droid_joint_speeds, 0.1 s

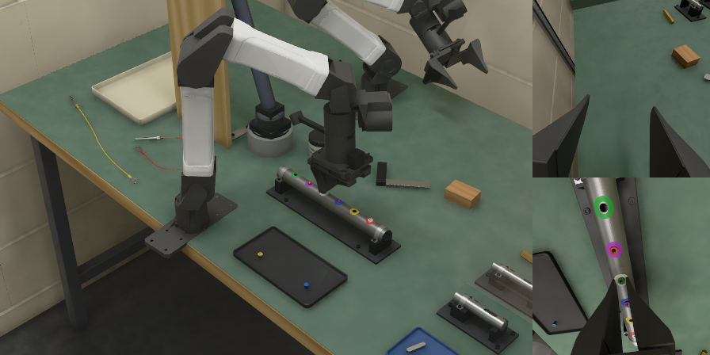R joints 42 3 113 62 93 46, 240 -111 71, 7 -1 -100, 8 100 -1, 13. L joints -54 -48 160 38 36 108, 284 332 134, 83 -23 -51, -41 -87 -27, 75. Camera 1075 -1189 1138, -54 58 -61, 74 67 -1

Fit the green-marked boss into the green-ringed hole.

[-0.02, 0.00, 0.04, -0.06, -0.02, -0.02, 0.83, 0.00, 0.00, 0.00, 0.00, 0.00, 0.00, 0.00]
